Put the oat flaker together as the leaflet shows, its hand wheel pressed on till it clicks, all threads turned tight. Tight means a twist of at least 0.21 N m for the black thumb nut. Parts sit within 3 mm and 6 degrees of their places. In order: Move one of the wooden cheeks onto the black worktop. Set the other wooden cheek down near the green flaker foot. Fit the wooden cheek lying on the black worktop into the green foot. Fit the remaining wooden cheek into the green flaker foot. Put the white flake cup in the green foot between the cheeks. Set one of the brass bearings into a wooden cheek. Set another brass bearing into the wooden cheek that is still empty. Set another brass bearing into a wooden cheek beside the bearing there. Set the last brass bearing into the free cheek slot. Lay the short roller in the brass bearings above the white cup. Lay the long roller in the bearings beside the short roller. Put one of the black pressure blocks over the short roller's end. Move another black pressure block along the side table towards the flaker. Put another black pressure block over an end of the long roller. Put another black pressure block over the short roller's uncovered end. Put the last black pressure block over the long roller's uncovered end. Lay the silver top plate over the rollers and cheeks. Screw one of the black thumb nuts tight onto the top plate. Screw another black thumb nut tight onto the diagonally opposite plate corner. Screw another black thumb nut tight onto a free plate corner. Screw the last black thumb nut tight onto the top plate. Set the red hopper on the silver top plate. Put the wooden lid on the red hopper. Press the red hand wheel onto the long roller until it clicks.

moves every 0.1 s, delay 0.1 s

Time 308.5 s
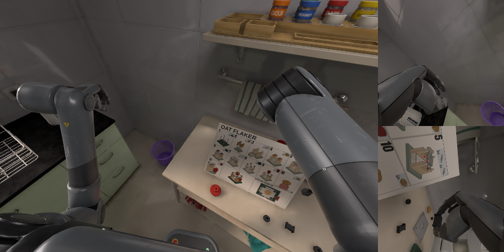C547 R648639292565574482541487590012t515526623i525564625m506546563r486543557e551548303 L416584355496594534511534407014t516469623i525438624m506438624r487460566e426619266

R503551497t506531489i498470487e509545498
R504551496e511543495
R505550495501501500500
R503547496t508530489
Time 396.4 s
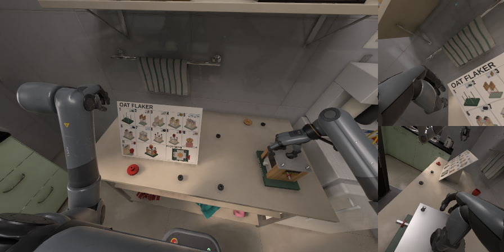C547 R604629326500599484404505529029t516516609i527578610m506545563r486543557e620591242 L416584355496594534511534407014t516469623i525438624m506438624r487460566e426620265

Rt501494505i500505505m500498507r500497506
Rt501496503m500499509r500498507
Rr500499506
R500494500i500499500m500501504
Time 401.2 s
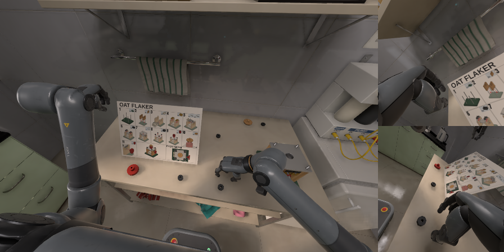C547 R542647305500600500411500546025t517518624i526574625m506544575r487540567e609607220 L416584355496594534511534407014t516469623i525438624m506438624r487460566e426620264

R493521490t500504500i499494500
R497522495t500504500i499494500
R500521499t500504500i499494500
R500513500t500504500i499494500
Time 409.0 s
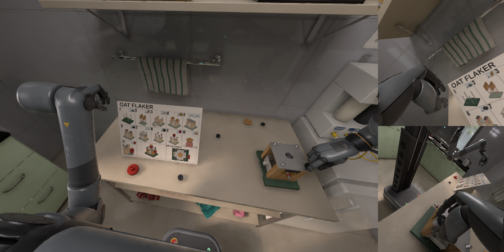C547 R626623310499600498400498496016t520524623i526571626m506544564r487542558e628578232 L416584355496594534511534407014t516469623i525438624m506438624r487460566e426619265

R497501519m500500504r500499503
R486501510i499493499
R475501498i500493499
R483500488i500498500m500500502r500500502
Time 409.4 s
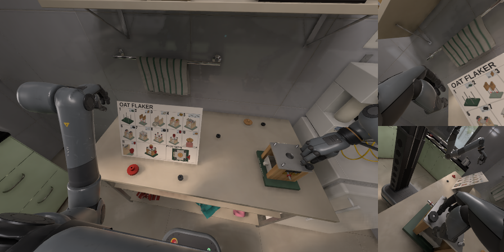C547 R621623314499600498400499497015t517524624i525568625m506544569r487541562e627579234 L416584355496594534511534407014t516469623i525438624m506438624r487460566e426619264

R497499483t500501500i500501500m500500503r500500503
R502500480t504505500
R503500480t508508500e503492482
R514500488t510513499 L500499498
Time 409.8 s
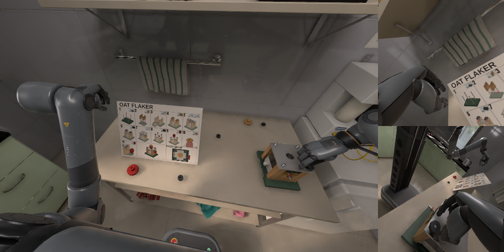C547 R620623309500600499400500497024t510515624i525567625m506544572r487541564e628577227 L416584355496594534511534407014t516469623i525438624m506438624r487460566e425619264

R523500499t509515498
R516499511t503506499m500500501 L499501500
R503501517t498499500r500499501 L500501502
R498501519t497497501m500500502
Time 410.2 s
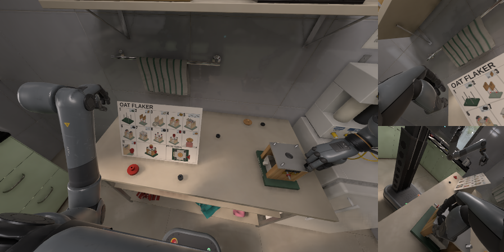C547 R626623310499600498400499497013t520528623i526571626m506544573r487541565e628577232 L416584355496594534511534407014t516469623i525438624m506438624r487460566e426620265

R497501518i499494499m500500501
R486501509t499498500i499493499 L500500500
R475500498i499493499 L501500500
R483499488i500498500r500500501
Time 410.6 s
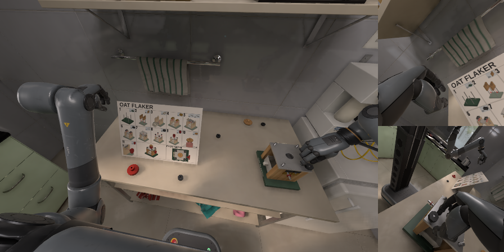C547 R621624314499600498400499497014t517525624i525567625m506544574r487540566e627579234 L416584355496594534511534407014t516469623i525438624m506438624r487460566e426620264

R497499483i500501500
R502500481t504504500
R503500480t508508500
R514500487t510512500 L500499498
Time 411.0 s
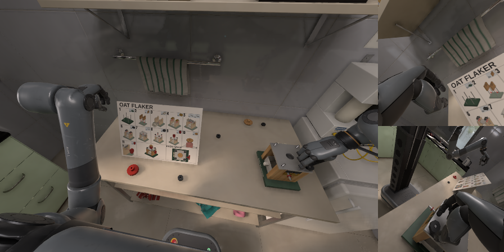C547 R620623309500600499400500497024t510515624i525567625m506544574r487540566e628578227 L416585355496594534511534407014t516469623i525438624m506438624r487460566e425619264

R523500498t509515499
R516500511t503507499 L499500500
R503501517t498500500m500500501
R497500520t497497500
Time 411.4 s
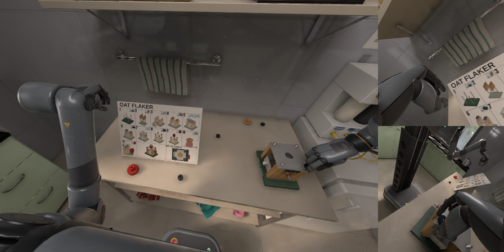C547 R626624310499600498400499497012t520529623i526571625m506544574r487540566e628578232 L416584355496594534511534407014t516469623i525438624m506438624r487460566e426620265

R497501518
R486501510t499498500i499493499 L500500501
R476501498i499493499
R483499488i500498500e503497483
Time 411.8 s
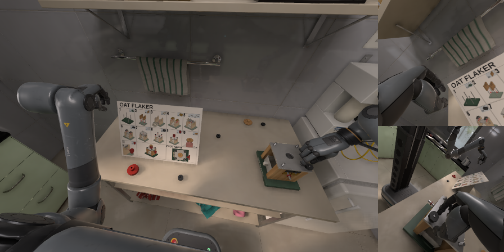C547 R621624315499600498400499497014t517526623i525567625m506544575r487540566e627580234 L416584355496594534511534407014t516469623i525438624m506438624r487460566e426619264

R497499483i500501500
R501500481
R503500480t508507500
R514500487t510512500 L500499498
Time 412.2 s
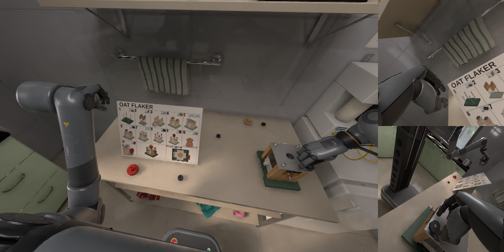C547 R620623309500600499400500497024t510515624i525567625m506544575r487540566e628577227 L416584355496594534511534407014t516469623i525438624m506438624r487460566e425619264

R523500498t510515499
R516499511t504508499
R503501517t499500500 L500501502
R498501519t497497500
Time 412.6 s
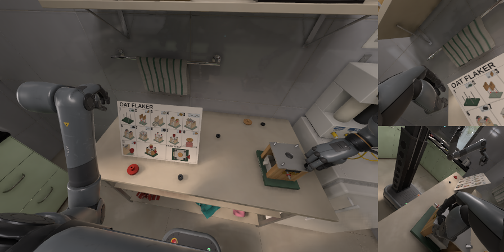C547 R626623310499600498400499497012t520529623i526571625m506544575r487540566e628578233 L416584355496594534511534407014t516469623i525438624m506438624r487460566e426619265

R497501517i499494499
R486501509t498498500i499493499 L500500500
R476501498t499499500i499493499 L501500500
R483500489i500498500
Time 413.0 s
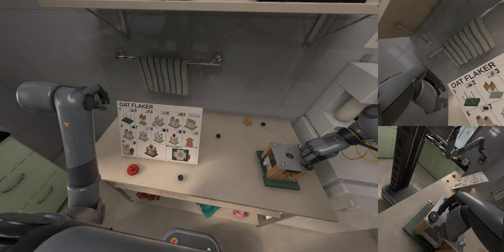C547 R620624314499600498400499497014t516525623i525566625m506544575r487540566e627579234 L416584355496594534511534407014t516469623i525438624m506438624r487460566e425619264

R496499484i500501500
R501500481t504504500
R503500480t508507500
R514500486t510512500 L500498498
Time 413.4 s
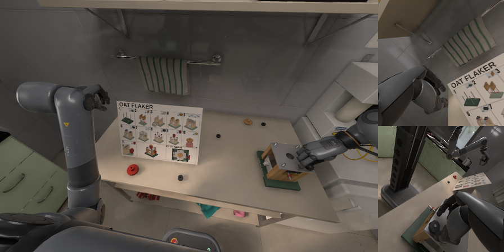C547 R620623309500600499400500497024t510515624i525567625m506544575r487540566e628578227 L416584355496594534511534407014t516469623i525438624m506438624r487460566e425619264

R524500498t510515499
R516499511t504508499 L499500500
R503501517t499500500
R497501519t497497500i500499500
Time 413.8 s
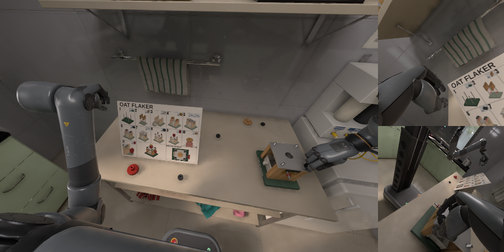C547 R626623310499600498400499497012t520529623i526571625m506544575r487540566e628578233 L416584355496594534511534407014t516469623i525438624m506438624r487460566e426619265

R499501519i499494499
R501501513i499493499 L500500500
Rt499499500i499493499 L501500501
Ri500494499
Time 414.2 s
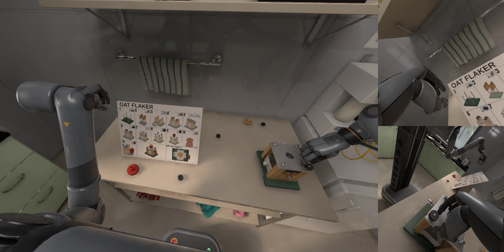C547 R626624316499600498400499497014t517526623i525569625m506544575r487540566e627579237 L416584355496594534511534407014t516469623i525438624m506438624r487460566e426619265

hold
R498499498i500496500
R488500495e502497490
R478500491i500498500
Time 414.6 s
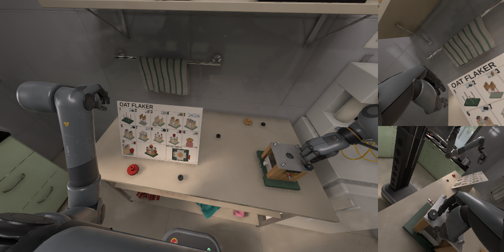C547 R625623315499600498400499497013t517525623i525565625m506544575r487540566e628579235 L416584355496594534511534407014t516469623i525438624m506438624r487460566e426619265

R484500488i500501500
R496499486i500503500
R500500485t504506500
R502500484t508508500i500502500
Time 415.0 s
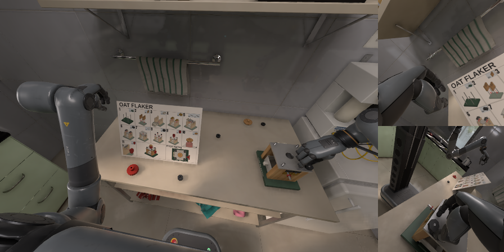C547 R620623311500600499400500497020t510518624i525566625m506544575r487540566e628577229 L416584355496594534511534407014t516469623i525438624m506438624r487460566e425619264

R511500489t510511499
R519500498t509513499
R514500508t504509499
R503501514t499500500
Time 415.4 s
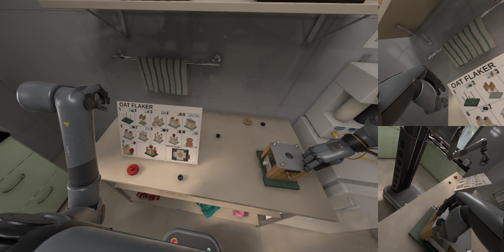C547 R626623309499600498400499497012t520527623i525567625m506544575r487540566e629577231 L416584355496594534511534407014t516469623i525438624m506438624r487460566e426619266

R498501516t497497500
R497500515
R488500507i499495499
R480500498i499495499
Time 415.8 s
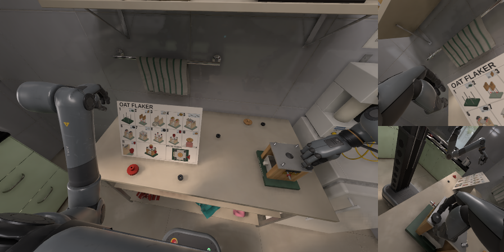C547 R624623314499600498400499497014t517526623i526570625m506544575r487540566e628579235 L416584355496594534511534407014t516469623i525438624m506438624r487460566e426619265

R485500491i500499500
R496499487
R500500485t503506500
R502500484t506508500
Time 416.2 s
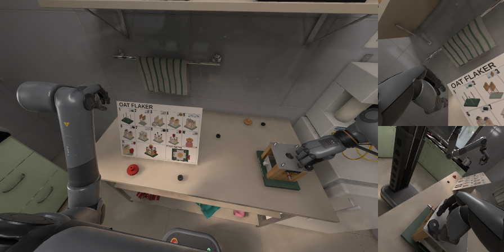C547 R620624311500600499400500497021t511518624i525567625m506544575r487540566e628578229 L416584355496594534511534407014t516469623i525438624m506438624r487460566e425619265

R511500490t508511500
R520500498t509514499
R514500508t506510498
R502501513t500501500
